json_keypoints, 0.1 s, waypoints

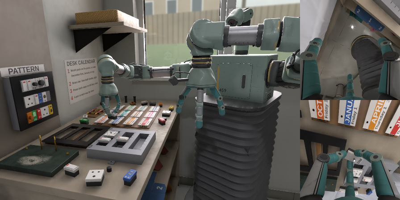R 501 -440 105, -1 0 -100, -22 98 0, 22, tips 0 -18 146, 18 10 147, -16 9 147. L 490 56 198, 0 0 -100, 0 -100 0, 142, tips 0 82 147, 71 -41 147, -71 -41 147. Base. Camera 1016 361 398, -68 -69 -24, -70 71 -3
{"right": {"points": [501.9, -440.1, 225.0, 505.8, -460.5, 105.0, 496.5, -419.3, 105.1], "thumb": [0.0, -18.0, 145.9], "index": [18.4, 9.9, 146.6], "middle": [-16.1, 9.1, 146.5]}, "left": {"points": [489.8, 55.3, 317.9, 489.6, -25.5, 197.7, 489.5, 136.6, 198.1], "thumb": [0.0, 82.0, 146.6], "index": [71.1, -41.0, 146.5], "middle": [-71.1, -41.0, 146.5]}, "base": [0.0, 0.0, 0.000]}

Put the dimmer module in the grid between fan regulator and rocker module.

{"right": {"points": [566.3, -370.7, 225.9, 572.2, -384.1, 105.9, 561.6, -357.5, 105.9], "thumb": [0.0, -10.8, 142.8], "index": [5.6, 4.7, 140.7], "middle": [-3.2, 4.3, 140.5]}, "left": {"points": [489.2, 55.9, 318.1, 489.2, -25.0, 198.0, 489.0, 137.1, 198.2]}, "base": [0.2, 0.5, 0.000]}
